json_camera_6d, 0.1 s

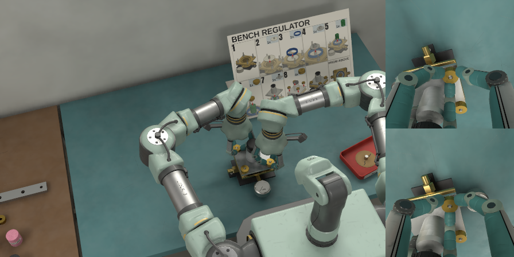R 239 101 1728, 7 61 79, -50 71 -50, 19, tips 0 -18 145, 15 7 145, -15 9 145. L 139 60 1768, 7 61 79, -50 -66 56, 18, tips 0 18 145, 14 -9 145, -15 -8 145. Base. Camera 1523, -7 -61 -79
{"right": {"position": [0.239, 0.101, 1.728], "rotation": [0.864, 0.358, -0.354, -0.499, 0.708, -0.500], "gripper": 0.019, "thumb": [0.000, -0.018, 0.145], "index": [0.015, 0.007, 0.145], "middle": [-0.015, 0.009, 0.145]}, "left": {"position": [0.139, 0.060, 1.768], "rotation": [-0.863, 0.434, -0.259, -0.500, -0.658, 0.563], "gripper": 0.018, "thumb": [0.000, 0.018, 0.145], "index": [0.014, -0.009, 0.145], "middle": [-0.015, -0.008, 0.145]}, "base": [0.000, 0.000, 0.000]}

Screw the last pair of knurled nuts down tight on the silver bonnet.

{"right": {"position": [0.239, 0.101, 1.727], "rotation": [0.991, 0.050, -0.126, -0.116, 0.791, -0.600], "gripper": 0.017, "thumb": [0.000, -0.019, 0.146], "index": [0.015, 0.008, 0.145], "middle": [-0.015, 0.009, 0.145]}, "left": {"position": [0.139, 0.058, 1.768], "rotation": [-0.598, 0.657, -0.460, -0.799, -0.440, 0.410], "gripper": 0.017, "thumb": [0.000, 0.020, 0.145], "index": [0.014, -0.009, 0.145], "middle": [-0.015, -0.009, 0.145]}, "base": [0.000, 0.000, 0.000]}
